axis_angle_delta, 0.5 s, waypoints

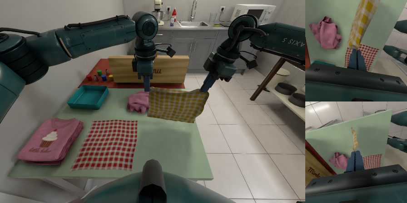R 483 -203 1071, 0 21 -98, -100 1 0, 2. L 489 21 1071, 0 -1 -100, -100 1 0, 2. Base. Head 0 43. Camera 112 0 1350, 73 0 -68, 0 -100 0

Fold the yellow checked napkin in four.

right position: -1.6 0.0 -3.3; rotation: -0.99 0.04 -0.13 0.8; gripper: 0.0
left position: -1.6 0.0 -3.3; rotation: -0.01 -1.00 0.01 0.2; gripper: 0.1
base: 0.0 0.0 0.0
